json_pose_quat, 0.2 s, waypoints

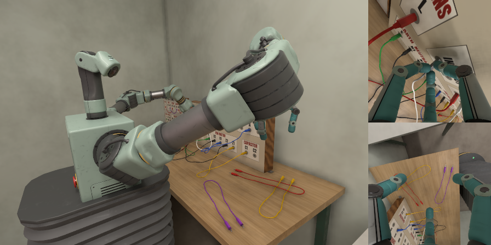R 448 -335 1150, 5 -5 -100, -74 67 -7, 96, tips 0 -56 147, 48 28 146, -48 28 146. L 693 432 1032, 63 1 -78, 78 2 63, 6, tips 0 17 147, 7 -2 142, -9 -2 142. Base. Camera -65 -705 1330, 49 84 -24, 85 -52 -6
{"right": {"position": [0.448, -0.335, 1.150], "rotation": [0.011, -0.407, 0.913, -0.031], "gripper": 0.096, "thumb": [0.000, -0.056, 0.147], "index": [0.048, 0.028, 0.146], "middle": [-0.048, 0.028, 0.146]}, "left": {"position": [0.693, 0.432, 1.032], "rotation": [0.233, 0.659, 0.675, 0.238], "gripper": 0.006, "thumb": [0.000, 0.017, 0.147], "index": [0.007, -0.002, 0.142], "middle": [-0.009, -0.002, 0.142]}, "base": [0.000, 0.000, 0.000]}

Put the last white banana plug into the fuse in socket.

{"right": {"position": [0.448, -0.336, 1.150], "rotation": [0.012, -0.407, 0.913, -0.030], "thumb": [0.000, -0.056, 0.146], "index": [0.049, 0.028, 0.146]}, "left": {"position": [0.692, 0.432, 1.034], "rotation": [0.234, 0.658, 0.674, 0.239], "gripper": 0.022, "thumb": [0.000, 0.017, 0.146], "index": [0.018, -0.012, 0.148], "middle": [-0.018, -0.011, 0.148]}}
